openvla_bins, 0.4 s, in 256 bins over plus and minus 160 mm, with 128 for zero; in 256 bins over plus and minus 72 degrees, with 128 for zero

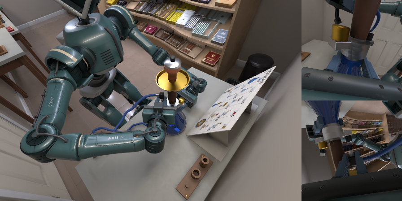R 45 -2 586, 16 -56 81, -98 -4 17, 19. L 101 36 684, -76 56 -33, -64 -55 54, 48. Base. Camera 722, -11 -63 -77

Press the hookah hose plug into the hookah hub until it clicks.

129 126 131 129 128 128 0 128 128 128 128 128 128 88 128 128 128
